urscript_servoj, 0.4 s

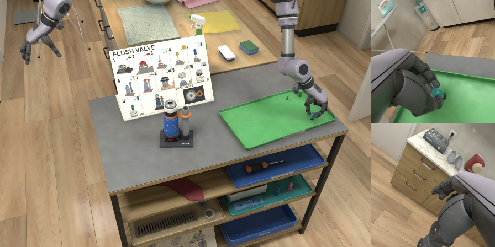R joints 44 -7 53 154 67 -143, 704 -141 1159, 0 0 -100, 87 -50 0, 96, tips 15 -12 123, 26 105 124, 5 106 125, -16 106 122, -40 102 103. L joints -29 32 45 -5 -35 128, -2 689 888, 0 1 -100, 38 -93 -1, 15, tips 15 -32 124, 22 -63 125, 5 -61 125, -11 -40 66, -27 -38 60. Torso joints 772. Base. Camera 1226 1050 1916, -55 -48 -68, -66 75 0
servoj([0.7638, -0.1145, 0.9272, 2.6839, 1.1637, -2.4951]) # right
rq_move(0) # right
set_thumb([0.015, -0.012, 0.123]) # right
set_index([0.026, 0.105, 0.124]) # right
set_middle([0.005, 0.106, 0.125]) # right
set_ring([-0.016, 0.106, 0.122]) # right
set_little([-0.040, 0.102, 0.103]) # right
servoj([-0.5028, 0.5627, 0.7892, -0.0804, -0.6038, 2.2286]) # left
rq_move(216) # left
set_thumb([0.015, -0.032, 0.124]) # left
set_index([0.022, -0.063, 0.125]) # left
set_middle([0.005, -0.061, 0.125]) # left
set_ring([-0.011, -0.040, 0.066]) # left
set_little([-0.027, -0.038, 0.060]) # left
set_torso([0.772])
set_base([0.000, 0.000, 0.0000])

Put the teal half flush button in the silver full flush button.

servoj([-0.5059, 0.5650, 0.7976, -0.0772, -0.6098, 2.2280]) # left
rq_move(255) # left
set_thumb([0.016, -0.042, 0.121]) # left
set_index([0.022, -0.056, 0.123]) # left
set_middle([0.005, -0.054, 0.123]) # left
set_ring([-0.011, -0.040, 0.063]) # left
set_little([-0.027, -0.038, 0.057]) # left
